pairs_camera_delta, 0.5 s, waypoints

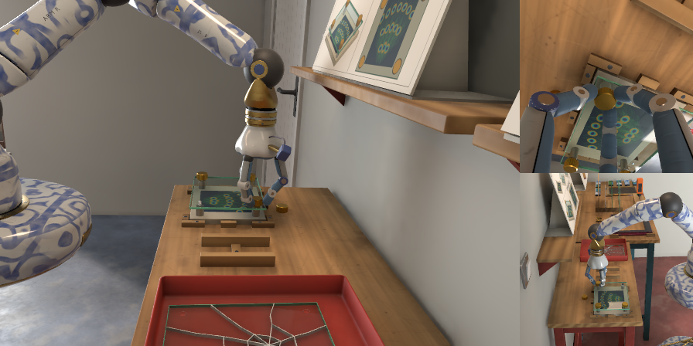R -7 49 845, -6 95 29, -100 -6 0, 23, tips 0 -20 146, 15 10 146, -15 14 147. Base. Camera 342, 6 -96 -29

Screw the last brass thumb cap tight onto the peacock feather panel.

position x=+9 y=-27 z=+0 rotation rx=+0.9 ry=-20.7 rz=-7.3 grip=+20 thumb thumb_x=+0 thumb_y=-9 thumb_z=+0 index index_x=+12 index_y=+5 index_z=+0 middle middle_x=-10 middle_y=+2 middle_z=+0 | base forward=+0 left=+0 turn_left=+0.0
